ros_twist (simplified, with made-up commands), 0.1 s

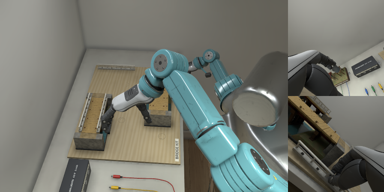R 129 -649 890, 23 -7 -97, 93 -28 24, 0, tips 15 40 124, 21 53 125, 4 52 125. L 469 -63 1292, 0 0 -100, -100 0 0, 96, tips 15 12 123, 21 -106 124, 4 -106 125. Base. Camera 526 483 1909, -13 -71 -69, -98 19 0

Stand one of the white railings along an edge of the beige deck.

right_twist: {linear: {x: 0.000, y: 0.000, z: 0.000}, angular: {x: 0.00, y: 0.00, z: 0.00}}
right_gripper: {position: 0.000}
right_thumb: {thumb_x: 0.001, thumb_y: -0.010, thumb_z: 0.005}
right_index: {index_x: 0.000, index_y: 0.000, index_z: 0.000}
right_middle: {middle_x: 0.000, middle_y: 0.000, middle_z: 0.000}
left_twist: {linear: {x: 0.000, y: 0.000, z: 0.000}, angular: {x: 0.00, y: 0.00, z: 0.00}}
left_gripper: {position: 0.096}
left_thumb: {thumb_x: 0.000, thumb_y: 0.000, thumb_z: 0.000}
left_index: {index_x: 0.000, index_y: 0.000, index_z: 0.000}
left_middle: {middle_x: 0.000, middle_y: 0.000, middle_z: 0.000}
cmd_vel: {linear: {x: 0.000, y: 0.000}, angular: {z: 0.00}}
